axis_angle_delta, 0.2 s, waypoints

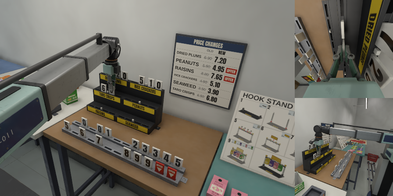R 328 -831 151, 0 0 -100, -1 -100 0, 5. Base. Camera -296 -53 612, 41 -78 -46, -87 -49 5

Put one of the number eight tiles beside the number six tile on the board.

position: -0.1 0.0 -0.5; rotation: 0.96 0.11 -0.26 0.1; gripper: 1.9
base: 0.0 0.0 0.0
